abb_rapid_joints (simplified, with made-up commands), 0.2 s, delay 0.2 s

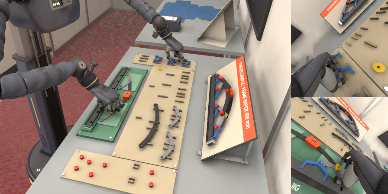R joints 33 46 -80 121 1 -68 73, 410 -126 16, 7 -2 -100, 98 20 6, 9, tips 18 30 107, 18 63 108, 6 45 62, -10 43 56, -22 42 51. L joints 6 66 -33 99 37 -38 39, 480 417 8, 0 0 -100, -100 -3 0, 4, tips 18 -32 106, 18 -59 108, 7 -44 71, -10 -40 63, -21 -39 57. Torso joints 767. Camera 865 -791 658, -34 74 -58, 90 43 2
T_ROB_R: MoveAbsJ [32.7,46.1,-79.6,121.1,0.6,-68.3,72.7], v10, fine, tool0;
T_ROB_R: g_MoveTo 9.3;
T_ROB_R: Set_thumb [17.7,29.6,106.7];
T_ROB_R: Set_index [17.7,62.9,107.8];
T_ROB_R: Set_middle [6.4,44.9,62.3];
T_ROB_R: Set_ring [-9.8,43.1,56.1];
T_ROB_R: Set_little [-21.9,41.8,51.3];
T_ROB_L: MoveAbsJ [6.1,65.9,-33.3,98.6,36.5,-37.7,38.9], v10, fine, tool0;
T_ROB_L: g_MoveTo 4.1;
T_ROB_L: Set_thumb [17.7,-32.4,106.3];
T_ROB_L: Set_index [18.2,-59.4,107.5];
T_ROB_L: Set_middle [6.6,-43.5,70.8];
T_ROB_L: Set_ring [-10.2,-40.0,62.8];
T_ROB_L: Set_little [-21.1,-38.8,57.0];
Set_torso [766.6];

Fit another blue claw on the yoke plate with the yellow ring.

T_ROB_R: MoveAbsJ [32.7,46.3,-79.6,121.3,0.7,-68.4,72.7], v10, fine, tool0;
T_ROB_R: g_MoveTo 12.2;
T_ROB_R: Set_thumb [17.7,26.6,106.9];
T_ROB_R: Set_index [17.7,64.9,107.8];
T_ROB_R: Set_middle [6.5,44.9,62.2];
T_ROB_R: Set_ring [-10.0,42.6,55.7];
T_ROB_R: Set_little [-21.5,41.8,51.3];
T_ROB_L: MoveAbsJ [5.8,66.6,-32.0,104.0,34.6,-42.4,42.3], v150, fine, tool0;
T_ROB_L: g_MoveTo 0.0;
T_ROB_L: Set_thumb [17.7,-38.5,103.4];
T_ROB_L: Set_index [19.2,-52.4,104.7];
T_ROB_L: Set_middle [6.6,-43.5,66.8];
T_ROB_L: Set_ring [-10.1,-40.0,58.8];
T_ROB_L: Set_little [-20.2,-39.8,54.6];
